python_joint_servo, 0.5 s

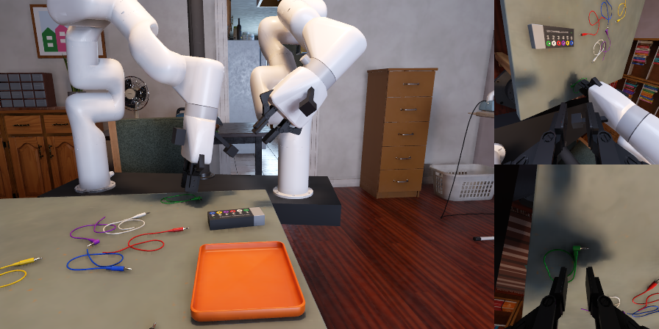R joints 46 15 17 117 -18 56 -49, 318 78 854, 11 -17 -98, 85 53 0, 25. L joints -17 -46 -3 161 45 74 -17, 329 260 978, 19 -68 -71, 24 -67 71, 24. Camera 1050 296 1074, -97 -11 -24, -11 99 -1
right.servo_j([0.798, 0.268, 0.298, 2.044, -0.315, 0.971, -0.847])
right.gripper.move(0.025)
left.servo_j([-0.301, -0.801, -0.045, 2.818, 0.791, 1.287, -0.305])
left.gripper.move(0.024)

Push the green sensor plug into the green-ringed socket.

right.servo_j([0.800, 0.315, 0.289, 2.068, -0.347, 0.905, -0.826])
right.gripper.move(0.016)
